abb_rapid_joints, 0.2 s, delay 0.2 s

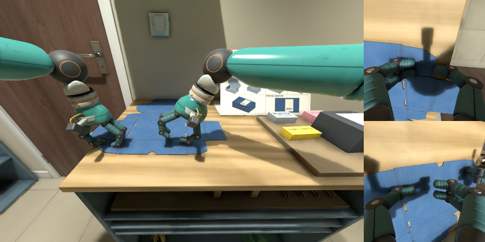R joints 66 30 -60 78 80 -65 -37, 493 26 31, 0 47 -88, 1 88 47, 32, tips 0 -25 129, 12 24 130, -12 24 130. L joints 66 55 -70 85 80 -71 -46, 497 240 1, 1 -8 -100, 0 100 -8, 34, tips 0 26 130, 12 -25 131, -12 -25 131. Torso joints 479. Base. Head 0 31. Camera 197 0 276, 85 0 -52, 0 -100 0
T_ROB_R: MoveAbsJ [66.3,29.9,-59.8,78.4,80.1,-65.2,-37.1], vmax, fine, tool0;
T_ROB_R: g_MoveTo 32.0;
T_ROB_R: Set_thumb [0.0,-25.3,129.4];
T_ROB_R: Set_index [11.5,23.8,130.2];
T_ROB_R: Set_middle [-11.5,23.8,130.2];
T_ROB_L: MoveAbsJ [66.3,54.9,-70.3,85.2,80.2,-71.2,-46.3], vmax, fine, tool0;
T_ROB_L: g_MoveTo 34.0;
T_ROB_L: Set_thumb [0.0,25.8,129.6];
T_ROB_L: Set_index [11.5,-25.2,130.7];
T_ROB_L: Set_middle [-11.5,-25.4,130.9];
Set_torso [479.3];
Set_base [0.0,0.0,0.0];
Set_head [-0.1,31.5];

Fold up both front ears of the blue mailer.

T_ROB_R: MoveAbsJ [69.8,34.9,-61.2,83.1,80.9,-70.5,-33.6], vmax, fine, tool0;
T_ROB_R: Set_thumb [0.0,-25.2,128.9];
T_ROB_R: Set_index [11.5,24.1,129.9];
T_ROB_R: Set_middle [-11.5,24.1,129.9];
T_ROB_L: MoveAbsJ [65.0,55.3,-69.3,84.7,82.0,-69.5,-48.3], vmax, fine, tool0;
T_ROB_L: g_MoveTo 29.0;
T_ROB_L: Set_thumb [0.0,22.4,128.2];
T_ROB_L: Set_index [11.5,-22.2,130.1];
T_ROB_L: Set_middle [-11.5,-21.7,130.3];
Set_base [0.0,-0.1,0.0];
Set_head [0.0,31.4];
